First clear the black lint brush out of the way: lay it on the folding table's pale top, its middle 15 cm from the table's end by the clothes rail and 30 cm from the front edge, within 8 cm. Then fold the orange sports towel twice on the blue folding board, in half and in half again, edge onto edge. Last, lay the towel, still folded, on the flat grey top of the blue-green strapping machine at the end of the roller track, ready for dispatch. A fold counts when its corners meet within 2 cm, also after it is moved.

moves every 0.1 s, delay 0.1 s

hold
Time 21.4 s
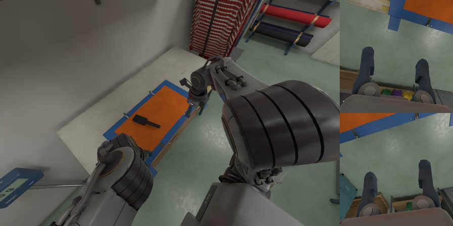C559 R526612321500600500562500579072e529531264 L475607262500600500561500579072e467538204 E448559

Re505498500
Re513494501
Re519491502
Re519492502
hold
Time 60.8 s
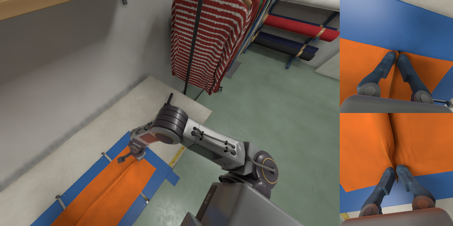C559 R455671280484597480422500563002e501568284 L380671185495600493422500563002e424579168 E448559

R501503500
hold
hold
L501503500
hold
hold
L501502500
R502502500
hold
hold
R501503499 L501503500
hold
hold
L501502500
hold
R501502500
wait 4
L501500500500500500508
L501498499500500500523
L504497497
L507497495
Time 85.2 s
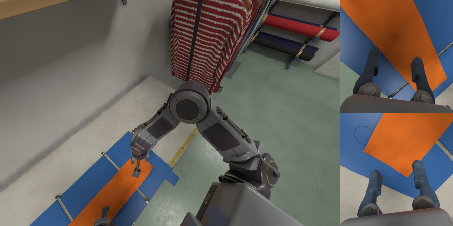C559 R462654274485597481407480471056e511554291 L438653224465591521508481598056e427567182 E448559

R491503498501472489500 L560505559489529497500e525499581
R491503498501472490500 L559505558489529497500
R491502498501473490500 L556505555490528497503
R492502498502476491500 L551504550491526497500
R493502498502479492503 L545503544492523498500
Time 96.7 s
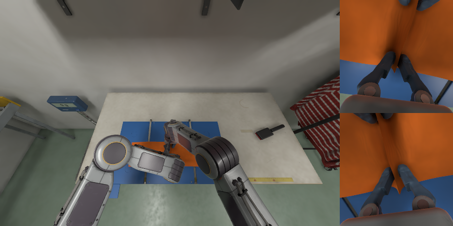C560 R502673296500597476400500498006e530578267 L503672275500597524600500502004e463580269 E500560

L500503499
hold
hold
hold
hold
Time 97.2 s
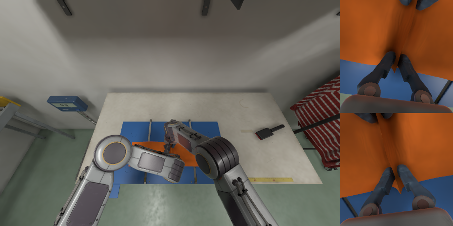C560 R502673296500597477400500498004e530578267 L503672275500597524600500502004e463580269 E500560

R501503498
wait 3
R500491499 L499491499
R500477499499500500500 L499478499
R499460500 L499460499
R499448501 L498449500
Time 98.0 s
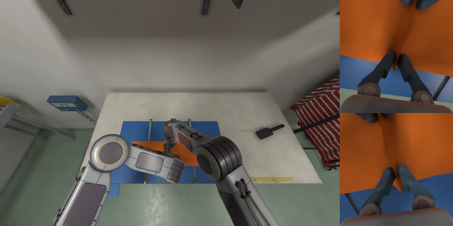C560 R502666296500597476400500498004e531573266 L502666274500597525600499502004e461575269 E500560

R499440500499500499500 L497440498500501500500
R500435498498502499500 L496436497500502500500
R501432496498506499500 L496433495499506500500e475458486
R503431493499511498500 L495432494499511500500e472461483
R504431491499514498500 L495432492499514499500e469463481
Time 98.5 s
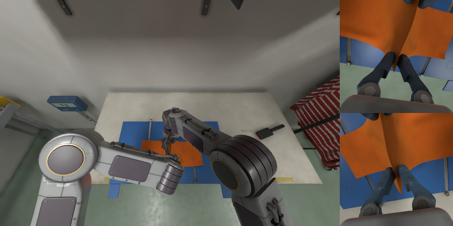C560 R503636294499597476400501507004e535555259 L501636272503597524600498494004e452557264 E500560

R505432488499516498500 L494432490500516499500e469460473
R506433484499517498500 L493434487500517499500e468459468
R508438479498518498500 L492439484499518498500e468465467
R508451476497519497500 L493452483498520497500e468478475
R507467476496521496500 L494468483497522497500e470491485
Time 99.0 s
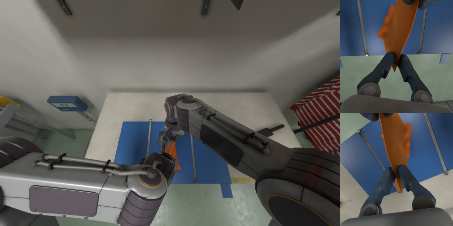C560 R505611287496597475405504532004e545539249 L498611266512597521595495468004e438542252 E500560

R507480476496523495500 L495480484497523496500
R507487475496524495500 L495487484496524496500
R507491473496524495500 L494492483496524495500
R507494472496523495500 L494495482496524495500
R507496471496523495500e525496495 L494497481496523495500
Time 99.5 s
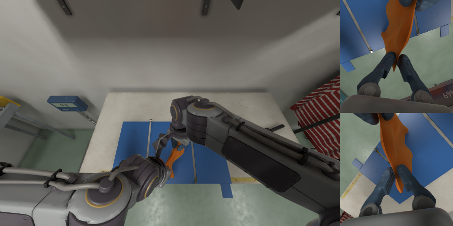C560 R508606276494596472422513561004e554534244 L496606259524596510578487438004e426543249 E500560

R506497470495524495500 L494498481496523496500
R506498470495524495500 L495499482496523496500
R506499470495524495500 L495499482496524496500
R505499468495523495500 L495500481495523496500
R504499466494523496500 L495500480495523496500
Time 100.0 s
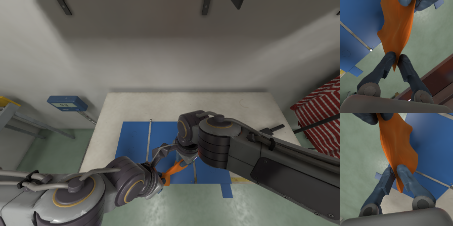C560 R511605264491595469446521581004e565533242 L494605252531595497554480418004e418547248 E500560

R504500464494523497500 L495501480494523497500
R504501464493524498500 L496501480494523498500e495510506
R503502464493524498500 L496502480493523498500
R503502464493523498500 L497502481493523499500
R502501467493521498500 L497502483494521499500
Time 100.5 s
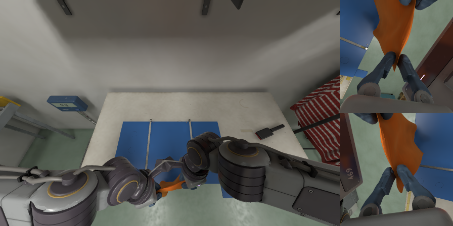C560 R513606247482592466480531593003e578537242 L492606243529593476520469407003e415551250 E500560

R501501471494519499500 L498502485495519499500
R501501476495516499500 L498501487496515499500
R501501481496513499500 L498501490496512499500
R501500488
L499500497
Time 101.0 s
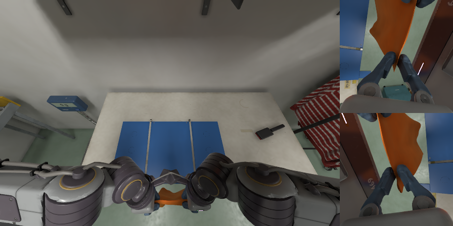C560 R513606239477591465498536593003e586540241 L491607238525591466502464407004e416552251 E500560

hold
L500500500500501500500
hold
hold
hold
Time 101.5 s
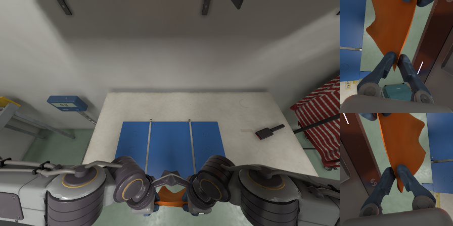C560 R513606238477590464499536593003e586540241 L491607238525591465501464407004e417552252 E500560

hold
hold
hold
hold
hold
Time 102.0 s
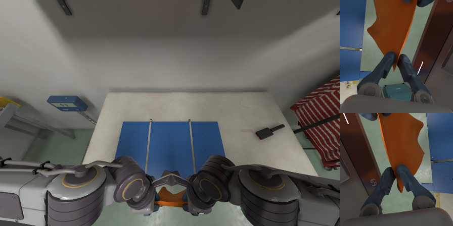C560 R513606238477590464499536593003e586540241 L491607238525591465501464407004e417552252 E500560

hold
hold
hold
hold
hold
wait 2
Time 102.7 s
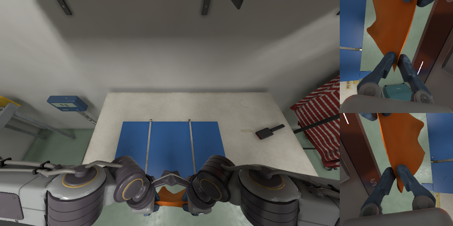C560 R513606238477591464499536593003e586540241 L491607238525591465501464407004e417552252 E500560

hold
hold
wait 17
R500513500 L500512500
R499526500 L500525500
R499538502500501501500e491509520 L500536502
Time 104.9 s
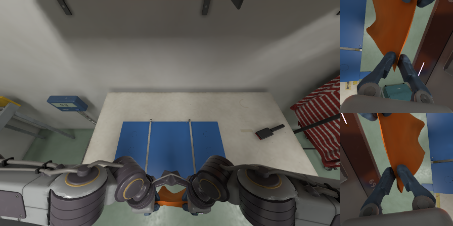C560 R513610238477590464498537593003e585540243 L491610238525590465501464407004e417553253 E500560

R500542506501501501500e489512523 L499541506
R501540515 L500539516
R501534526500500500500 L499534526
R500525536499500500500 L499525537499499500500
R500518543498500500500 L499518543e507512510
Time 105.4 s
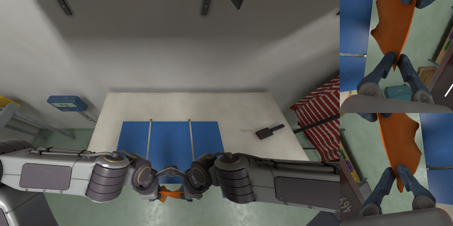C560 R513625246476590463498537593003e579546253 L491625246525590464501463407004e420559259 E500560

R500515546498501500500 L500515546498500500500
R501516546498501500500 L500516546498500500500
R501519544498501500500 L500520545498500500500
R500523542498500500500 L500523542498499500500
R500527540496500500500 L500527539496499500500
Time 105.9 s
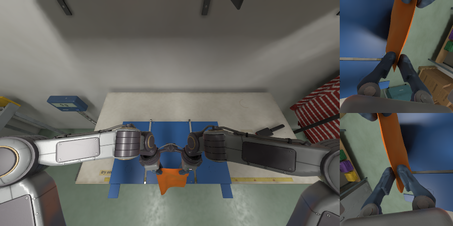C560 R513633265476588460499541591003e572551260 L491633264525588461501459409004e426563263 E500560

R500531537495500500500 L500530537495500500500
R500534534493500500500 L500534534493500500500
R500536531492501500500 L500536532492500500500
R500537529491501500500 L500537530491500500500
R500537529491500500500 L500537529491500500500
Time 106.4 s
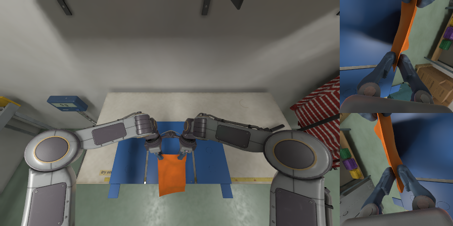C560 R512649280476582449499553585003e562564269 L491649280525583449501447415004e438572269 E500560

R500537530491500500500 L500537530491500500500
R500537530491500500500 L500537530492499500500
R500536531493501500500 L500536531494499499500
R500535530495501500500 L501534531496499499500
R500530528 L501529529497500499500
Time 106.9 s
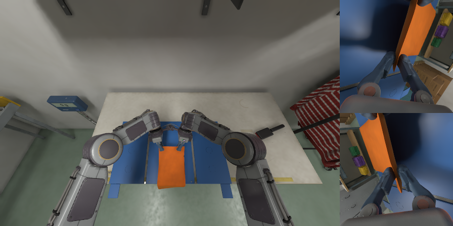C560 R512663292476576440499562579003e549585273 L490663291526577441502439421004e456589271 E500560

R500524523498500500500 L501523523
R499514514 L501514514499501500500
hold
hold
hold
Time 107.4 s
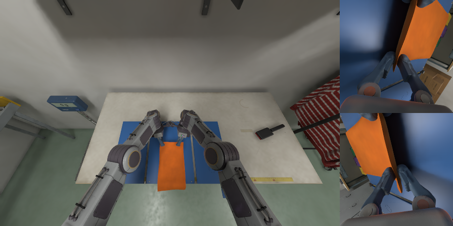C560 R512669298477575439499563578003e543599272 L490669298525575439501437422004e463603269 E500560

hold
R500500500
hold
hold
hold
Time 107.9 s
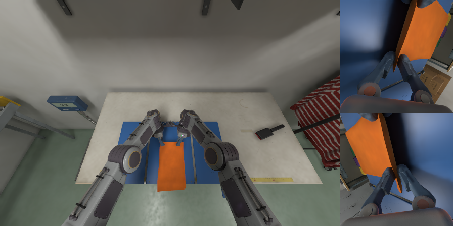C560 R512669298476575439499563578003e543599272 L490669298525575439501437422004e463603269 E500560

hold
hold
hold
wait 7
R500500500500500500512 L500500500500500500512
hold
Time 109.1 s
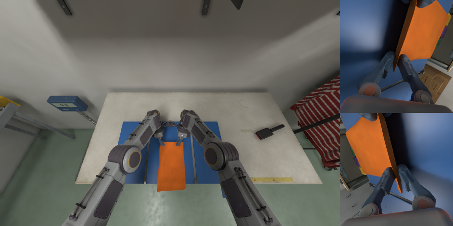C560 R512669298476575439499563578003e543599272 L490669298525575439501437422004e463603269 E500560

hold
hold
hold
hold
R500499502502500500514 L500499502502500500514
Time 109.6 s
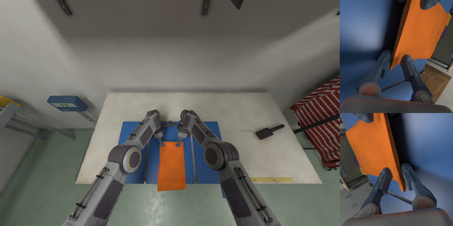C560 R512669298476575439499563578016e543599272 L490669298525575439501437422016e463603269 E500560

R500497505508500500500 L500497505507500500500
R501495508513500500522 L499495508513500500526
R504493511517499500500 L497493511516500500500
R508491512517499500510 L492490511517501501514
R514487510517500500500 L486487510517501501500
